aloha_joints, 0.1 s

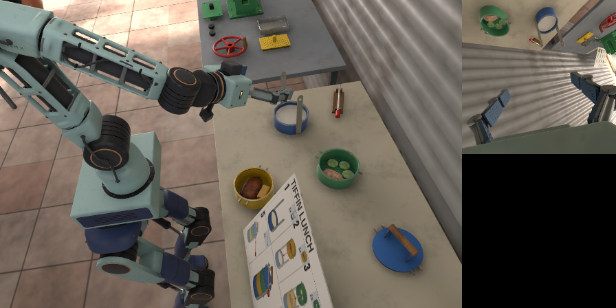R joints -3 -18 -20 139 73 44 73, 446 69 400, 67 55 -49, -63 77 0, 138. Torso joints 368. Base. Camera 354 -596 945, -3 64 -77, 99 -10 -12
[-0.051, -0.312, -0.346, 2.431, 1.266, 0.769, 1.271, 1.00, 0.368, 0.000, 0.000, 0.000]

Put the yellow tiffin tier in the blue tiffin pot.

[-0.167, -0.231, -0.381, 2.424, 1.094, 0.752, 1.393, 1.00, 0.367, 0.000, 0.000, 0.000]
